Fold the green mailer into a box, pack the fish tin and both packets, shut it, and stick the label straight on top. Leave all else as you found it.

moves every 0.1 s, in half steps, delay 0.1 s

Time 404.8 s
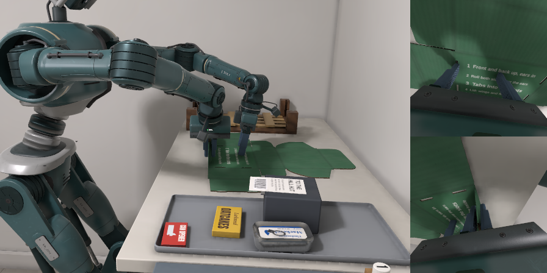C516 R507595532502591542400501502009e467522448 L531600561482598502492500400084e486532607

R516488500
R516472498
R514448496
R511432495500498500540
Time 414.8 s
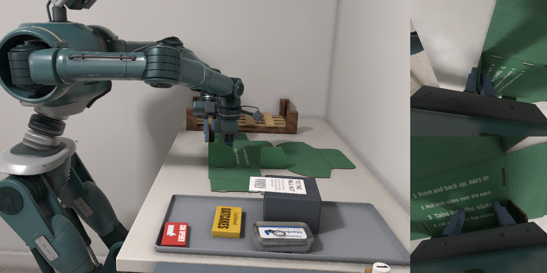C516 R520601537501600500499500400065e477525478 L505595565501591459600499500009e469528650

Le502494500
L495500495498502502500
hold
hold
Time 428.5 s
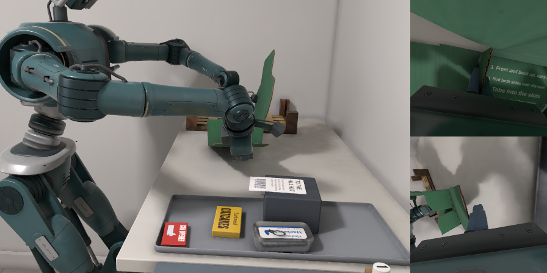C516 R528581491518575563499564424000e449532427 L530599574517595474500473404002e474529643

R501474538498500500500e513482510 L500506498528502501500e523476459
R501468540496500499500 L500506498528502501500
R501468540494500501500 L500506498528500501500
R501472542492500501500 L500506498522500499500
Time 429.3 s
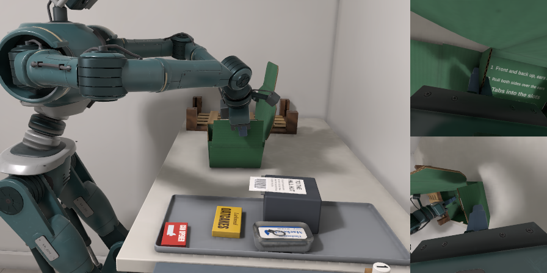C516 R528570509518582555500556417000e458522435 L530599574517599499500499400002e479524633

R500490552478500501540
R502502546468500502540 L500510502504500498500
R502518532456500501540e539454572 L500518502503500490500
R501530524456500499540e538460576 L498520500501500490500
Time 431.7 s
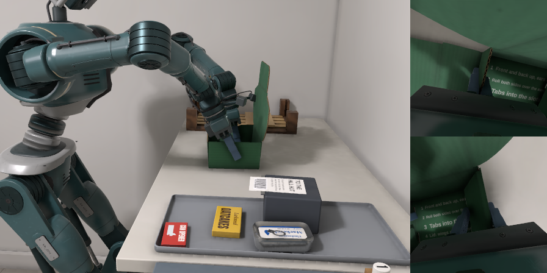C516 R527595525550587499499499400040e473514464 L530600574524597501500501400002e479523633

R501506494 L500508498499502510500
R501502492502498500490 L500508498499502510500
R501502488502498500490 L498506496499502510500
R502502484500498500490 L500504496
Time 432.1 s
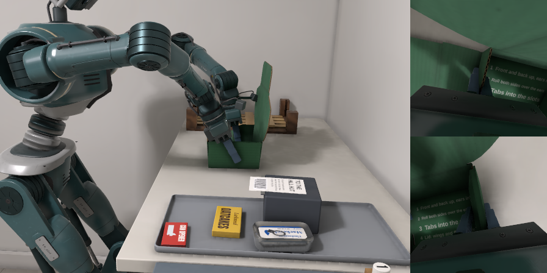C516 R527595524550586500499501400024e472513461 L530600574521598501500501400002e479524633

R502502488498500500490 L500504498499500508500
R501502494496500500490 L500502500499500508500
hold
hold
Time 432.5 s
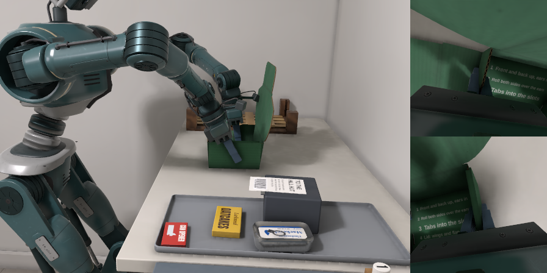C516 R527595522550586501499501400013e471513460 L530600574518598501500501400002e480524632

L500504498499500504500
R500504500498500500496
R500506500498500500504
hold
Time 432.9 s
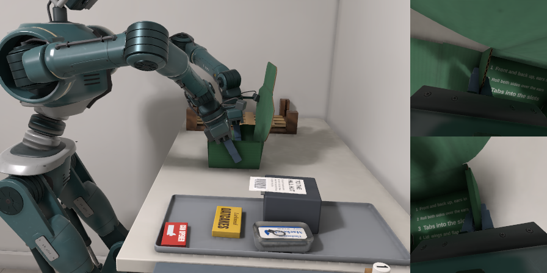C516 R527595522550586500499501400011e471513460 L530599574518598501500501400002e480524632

hold
hold
hold
R500504502
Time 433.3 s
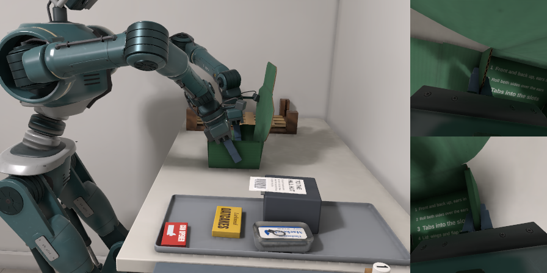C516 R527595521551586500499500400010e472513460 L530600574518598501500501400002e480524632

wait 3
R500524502
R500540502
R500542502
R498534502
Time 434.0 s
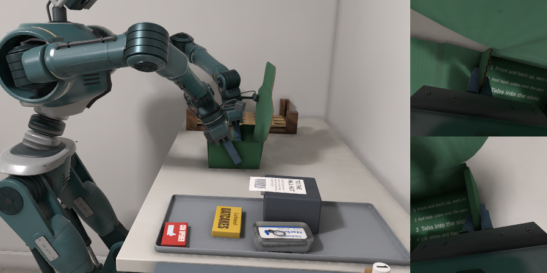C516 R527596521551586499499500400009e472514461 L530600574519598501500501400002e480524632

hold
R500530502500498500513
R502534498490498499500
R501534496480498498500
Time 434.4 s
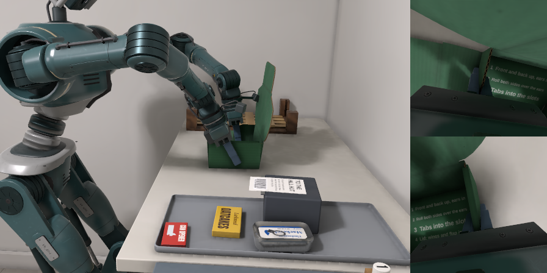C516 R527597521549587499499499400018e472514462 L530600574519598501500501400002e480524632

R503532496482500498500
R502530502
R504518503501502494500 L500502498
R505504505507502495500
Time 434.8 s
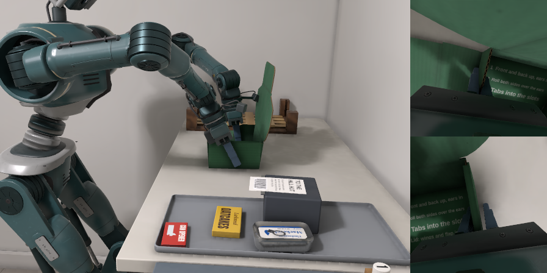C516 R526597521548588493501492400022e473514463 L530600574519598501500501400002e480524632

R505490505509502495500
R504480503511502493500
R502482502507502495500
R502492500
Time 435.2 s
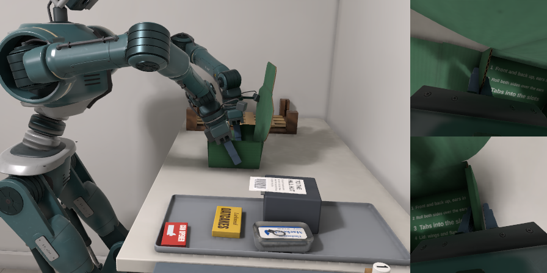C516 R527595522550587500500500400022e471513460 L530599574517599500500500400002e480524632

hold
hold
R504502500500500500486
R508506501
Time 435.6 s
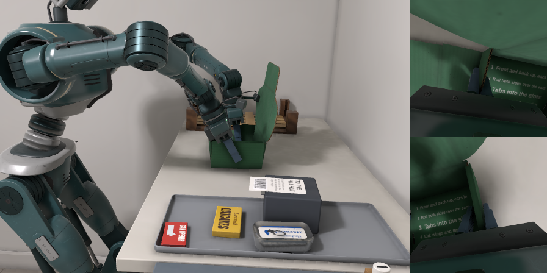C516 R527594522550587500500500400020e471513460 L530599574516599500500500400002e480524632

R508506501
R509506505
hold
R504506503
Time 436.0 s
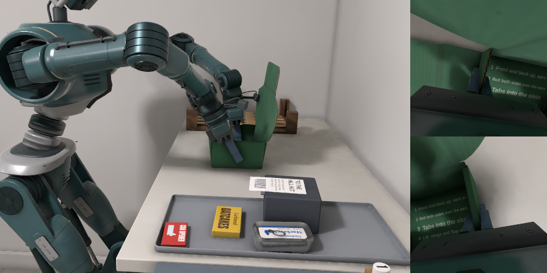C516 R528595521550587500500500400010e472513460 L531599574517599501501500400002e480524632

R502506504500502500497
hold
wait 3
R502528504
R502546504
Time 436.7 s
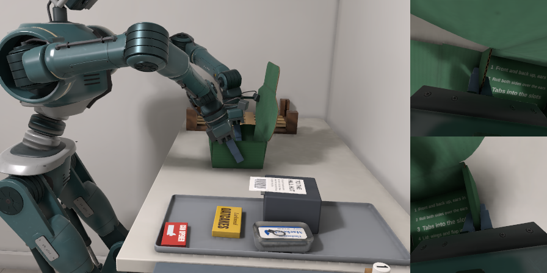C516 R529595521551586501500500400010e472514460 L531600574519598501501501400002e480524632

R500548502
R500542502499502504506
R500538502
R500536502498504500512
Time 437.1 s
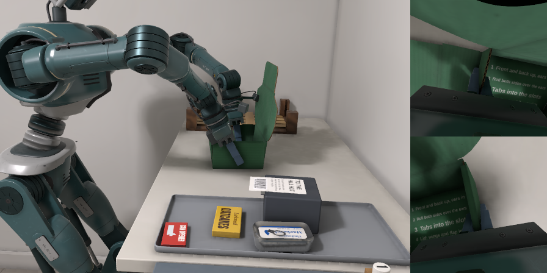C516 R528597521550587500501500400010e472515461 L531600574519598501501501400002e480524632

R502538498488504499500
R503538496480502498500
R504538498481502496500
R504534501
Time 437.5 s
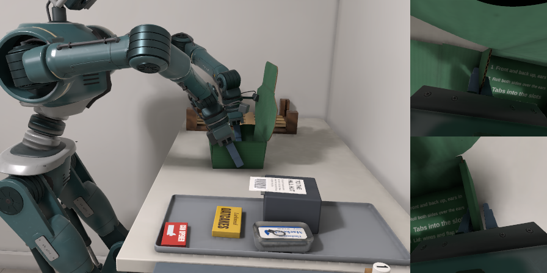C516 R528598520548587493501492400022e473515464 L531600574519598501501501400002e480524632

R505522505501504496500
R505506507507504495500e500498500
R505490507509504493500
R505478505509504493500
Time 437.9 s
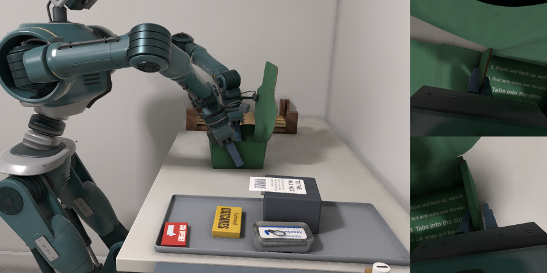C516 R528596522548588498501497400022e472513462 L531600574518598501501500400002e479524632

R502482502
R502490500
hold
R502500500500500500500
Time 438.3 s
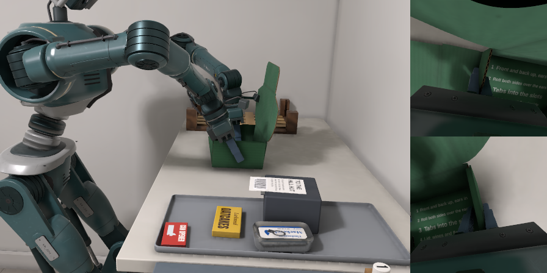C516 R529594522550587499499500400022e472512461 L530600574516599500500500400002e480524632

hold
hold
R506500501500496500486
R510500501500492500500 L500502500500500502520
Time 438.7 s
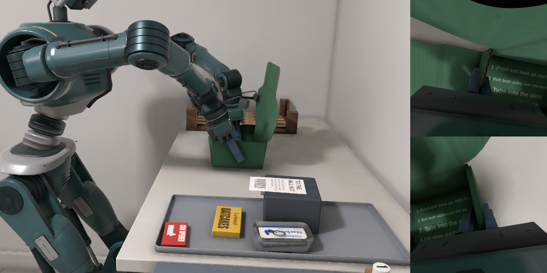C516 R529594521550587500501500400018e472513461 L530600574516599500500500400002e480524632

R508500503 L500500500
L500492496500502500500
R500502502 L498454502500500496500
R500504500500500500497 L494416503499496494500
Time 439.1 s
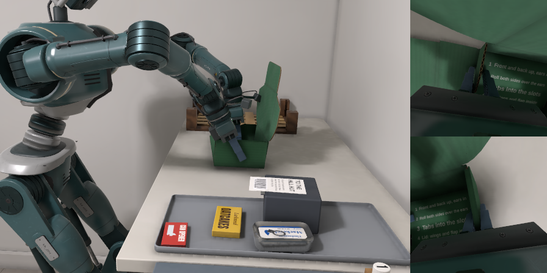C516 R530594522550587501503500400009e472513461 L530596574517599500500500400022e479522633

R498508498 L492400503497496494500
R500510498 L491404511493496495478
L493428537480498498500
L496450567464500502500
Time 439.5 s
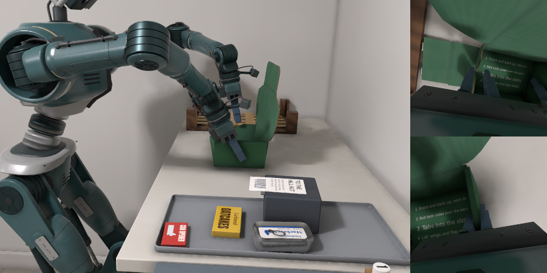C516 R530594522551586502503500400009e472513461 L528576577521598493503493400014e474514641

L496468585452500504500
L498474585452500502500
L499486555470500502500
L500496520
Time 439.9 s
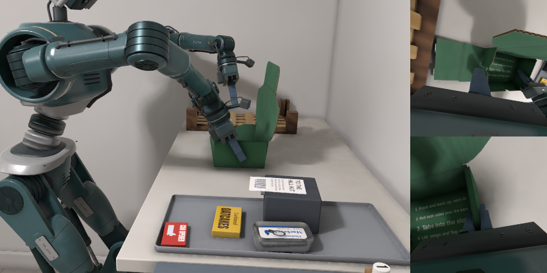C516 R530594522551586501503500400009e472513461 L527570593519591464503463407000e459520660

hold
L502502498500500500500
L502502500
hold
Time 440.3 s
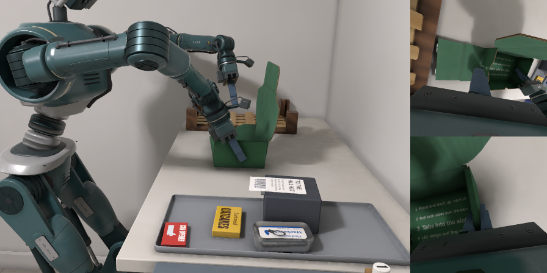C516 R530594522551586502503500400009e472513461 L527570593519591463503462407000e459521660

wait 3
L500500498
hold
hold
L500502500
hold
R492508497500502502500 L499500512498502500500
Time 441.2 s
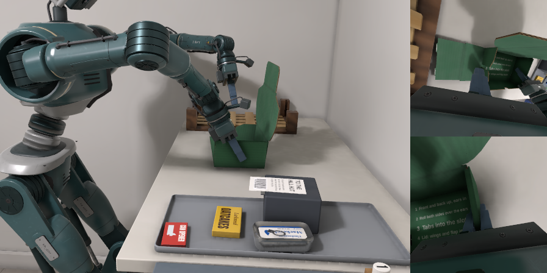C516 R530594522551586502503500400009e472513461 L527570593519591463503462407000e459521660

R481508496500504500500 L500498530492504501500
R473506493500506500500 L499494542486506500500
R469506494500508500500 L498492547484508500500
R469504494500508500500 L497494545484508500500
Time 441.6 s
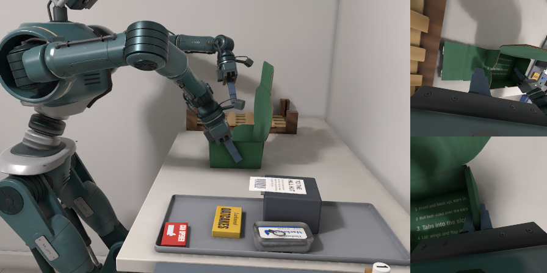C516 R526595521554584500499500400009e471513459 L527569601517588455499454411000e454523664

R471504494500508498500 L497494545484508500500e476506517
R477502495500506498500 L498500553482506500500e474508517
R488504498 L502504566474504501500e474516517
R496504497510502501500 L503522558476502503500e479520513
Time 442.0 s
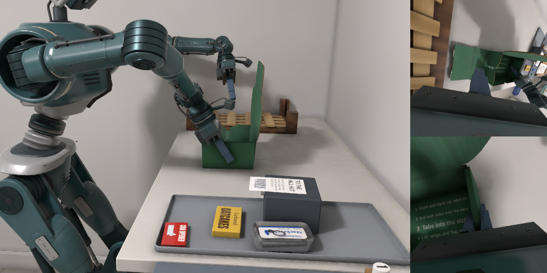C516 R521594520555584498496500400009e471512458 L527569614514578439495439421000e448525668

R497504494524502499500 L502546530486500502500
R499504490538500497500 L500556496494500501500
R499506490544500497500 L499550474
R499504492534500496500 L499538460
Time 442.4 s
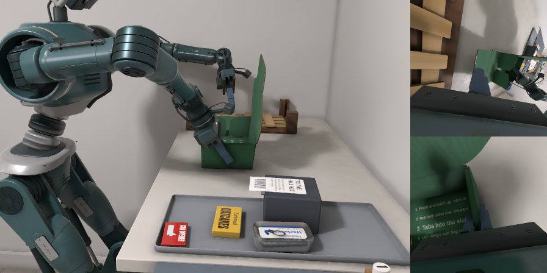C516 R521595519555581517495524403009e465517446 L526578614513575435495435424000e447529668

R500504496518500498500 L498530450
R500504500498500498500 L498516450
R500504504482500500500 L499496456
R501504506474500499500 L497480460
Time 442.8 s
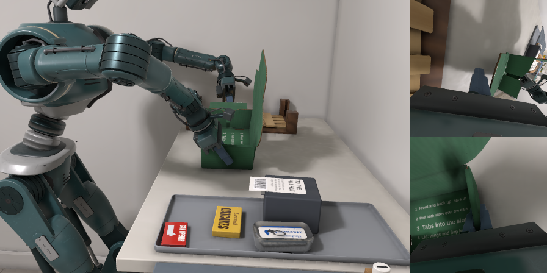C516 R521595519555582516495523403009e465517445 L526581603513575436496436424000e450531667

R501504506472500499500e527478551 L497472460502500500500
R501504506472500501500 L499468458504500500500
R500504504472500499500 L499468460506500499500
R500504504476500501500 L497468458506500499500
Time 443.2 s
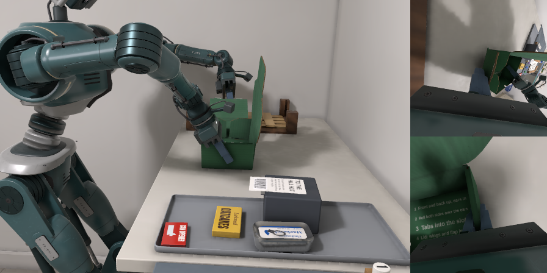C516 R521594520555584502495506400009e470513456 L525575595514577438495438422000e453528665

L496474454508500499500e520476483
L498478450512500499500
L498482448516500500500
R500502498 L497486446520500500500
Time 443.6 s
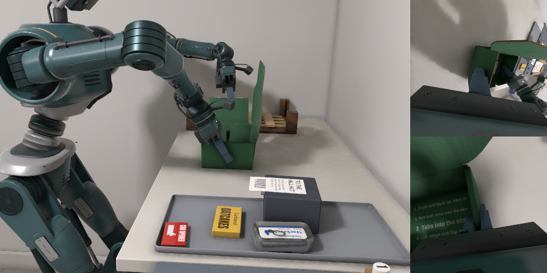C516 R521595520554584498495501400009e471513458 L525571585514582445495445416000e458523661

L498488448522500499500
R500506498 L496498452530500498540
R500510500 L498516464542500497540
R500512498 L499530474544500497540
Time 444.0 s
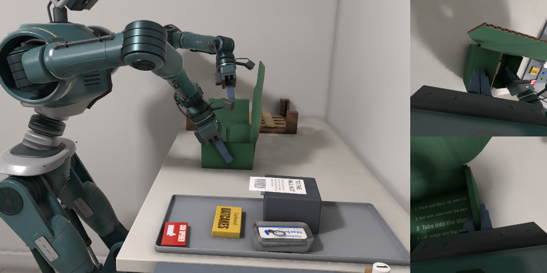C516 R521595520555584497495500400009e471513458 L524570575516593466495467406009e467516650

R500514498 L499540478538500497540
L500544480526500499540
L500550484512500501533
L501540490
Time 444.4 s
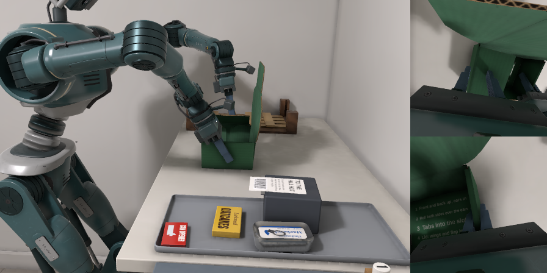C516 R521595520555584497495500400009e471513459 L524579571517597485495486401045e474514641

hold
L500506496500502502500
hold
hold
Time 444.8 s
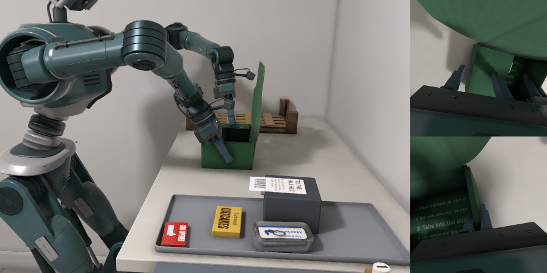C516 R521595520555584497495500400009e471513459 L524581570517598485494486401060e475515640

hold
L493510493494498499494
L486518486491498495490
L488524485501500488500
